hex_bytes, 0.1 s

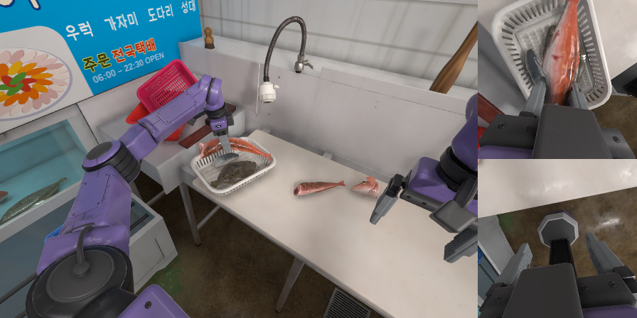R 277 322 181, 0 100 0, 79 0 -61, 94. L -45 493 626, 21 98 2, 6 0 -100, 38. Camera 751, 0 67 74, 100 0 0

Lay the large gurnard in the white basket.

8008008008008008000007FC803819800800800A6A
